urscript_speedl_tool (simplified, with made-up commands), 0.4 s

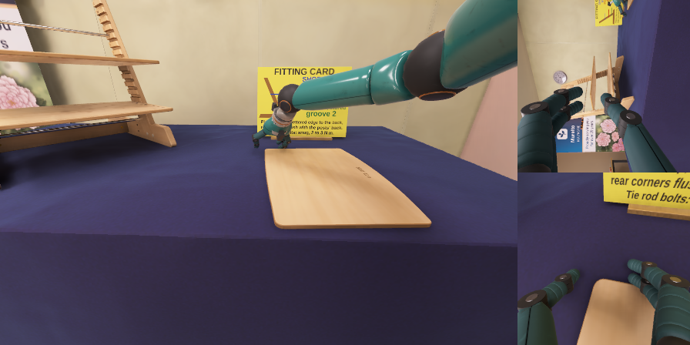R 35 210 737, -21 71 67, 96 4 26, 69, tips 0 -43 145, 12 42 147, -12 44 147. L -440 25 16, 9 2 100, -5 100 -1, 25, tips 0 4 152, 12 -38 147, -12 -38 147. Base. Head -46 23. Camera 236, 0 40 92, 100 0 0

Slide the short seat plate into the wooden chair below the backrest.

right: speedl(in_tool([0.000, 0.000, 0.000, 0.00, 0.00, 0.00]), a=5)
right: rq_move(119)
right: set_thumb([0.000, 0.000, 0.000])
right: set_index([0.000, 0.000, 0.000])
right: set_middle([0.000, -0.005, 0.000])
left: speedl(in_tool([0.000, 0.000, 0.000, 0.00, 0.00, 0.00]), a=5)
left: rq_move(205)
left: set_thumb([0.000, 0.000, 0.000])
left: set_index([0.000, 0.000, 0.000])
left: set_middle([0.000, 0.000, 0.000])
set_base([-0.009, 0.043, 0.000])
set_head([0.00, 0.00])
